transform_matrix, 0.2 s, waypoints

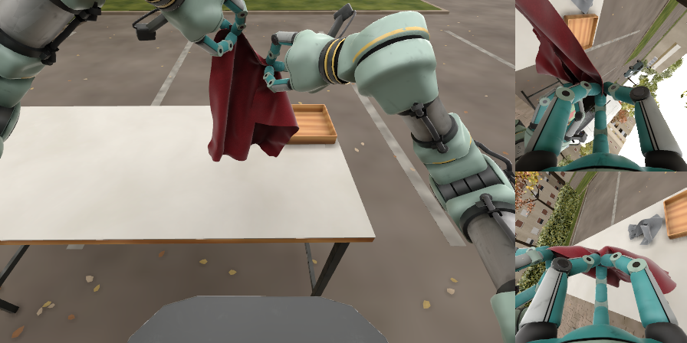R 585 -29 1210, 78 53 -34, -16 -35 -92, 2, tips 0 -9 144, 7 4 144, -8 5 145. L 587 48 1269, 75 -39 -53, 62 69 37, 0, tips 0 10 145, 6 -5 144, -5 -4 144. Base. Head 0 45. Camera 108 0 1398, 70 0 -71, 0 -100 0
right matrix: 0.605 -0.165 0.779 0.585 -0.775 -0.348 0.528 -0.029 0.185 -0.923 -0.338 1.210; gripper: 0.002; thumb: 0.000 -0.009 0.144; index: 0.007 0.004 0.144; middle: -0.008 0.005 0.145
left matrix: -0.224 0.623 0.750 0.587 0.608 0.691 -0.392 0.048 -0.762 0.368 -0.533 1.269; gripper: 0.000; thumb: 0.000 0.010 0.145; index: 0.006 -0.005 0.144; middle: -0.005 -0.004 0.144
base: 0.000 0.000 0.000
head: 0.002 0.784

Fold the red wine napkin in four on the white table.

right matrix: 0.624 -0.113 0.774 0.584 -0.756 -0.337 0.561 -0.023 0.197 -0.935 -0.296 1.211; gripper: 0.000; thumb: 0.000 0.000 0.139; index: -0.005 -0.003 0.136; middle: 0.006 -0.003 0.135
left matrix: -0.223 0.622 0.751 0.587 0.607 0.691 -0.392 0.046 -0.762 0.369 -0.532 1.287; thumb: 0.000 0.003 0.141; index: -0.002 0.001 0.138; middle: 0.004 0.002 0.138
head: 0.003 0.784
